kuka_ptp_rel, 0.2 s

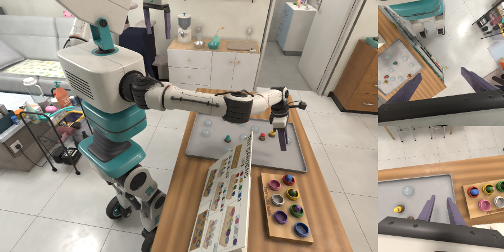R joints 96 73 -112 71 -104 72 80, 467 -653 103, 7 -34 -94, -98 -22 1, 38. L joints 144 15 -114 72 140 -101 51, 431 89 468, 0 0 -100, 0 100 0, 128. Torso joints 388. Base. Camera -345 -760 781, 60 50 -63, 64 -77 0

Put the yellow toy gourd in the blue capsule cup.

R: PTP_REL {A1 -1.78, A2 -5.49, A3 1.33, A4 -3.12, A5 1.34, A6 -2.28, A7 -5.30}
L: PTP_REL {A1 0.03, A2 0.04, A3 0.01, A4 0.07, A5 0.00, A6 0.01, A7 0.03}
